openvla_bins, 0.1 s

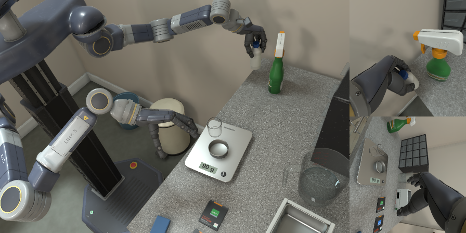R 7 74 804, 50 84 19, 85 -53 8, 90, tips 15 -5 125, 21 99 126, 3 99 125, -12 99 122, -27 96 107. L 320 -253 1123, 30 77 56, -83 50 -24, 34, tips 15 -21 124, 21 -68 125, 4 -71 125, -12 -64 122, -28 -65 109. Camera 1767, -17 -64 -75

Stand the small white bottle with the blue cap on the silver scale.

128 128 128 128 128 128 237 128 128 128 128 128 128 128 128 128 128 128 128 128 128 128 126 133 125 128 129 129 50 128 128 128 128 128 128 128 128 128 128 128 128 128 128 128
